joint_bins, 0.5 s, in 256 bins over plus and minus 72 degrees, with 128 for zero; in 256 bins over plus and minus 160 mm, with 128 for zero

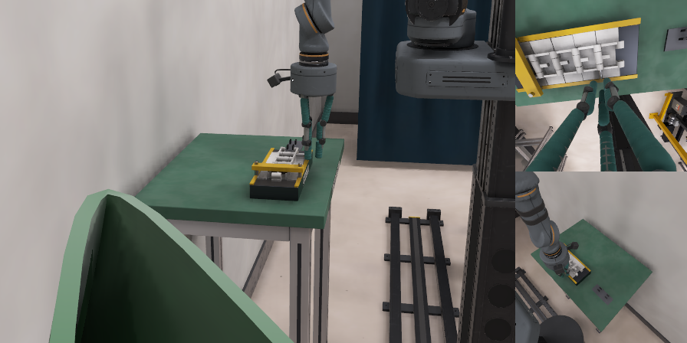R joints -80 93 41 139 78 0 54, 334 99 50, 1 0 -100, 57 -82 0, 16. Torso joints 906. Camera 174 1561 490, 18 -93 -31, -98 -19 -1

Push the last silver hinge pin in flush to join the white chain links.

132 120 128 128 127 128 127 32 128
